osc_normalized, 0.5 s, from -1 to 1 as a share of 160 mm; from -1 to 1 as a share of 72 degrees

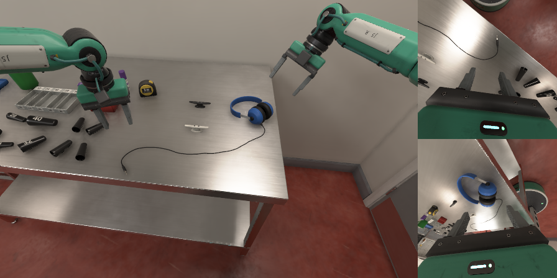R 743 -245 1009, -11 46 -88, -60 -74 -31, 88. L 561 268 995, 0 -1 -100, -30 95 -1, 55. Camera 135 1 1400, 67 1 -74, 1 -100 0

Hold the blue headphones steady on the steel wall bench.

[0.024, 0.040, -0.265, 0.077, 0.047, -0.106, -0.60, -0.125, 0.058, -0.251, -0.001, 0.004, 0.675, 0.00]
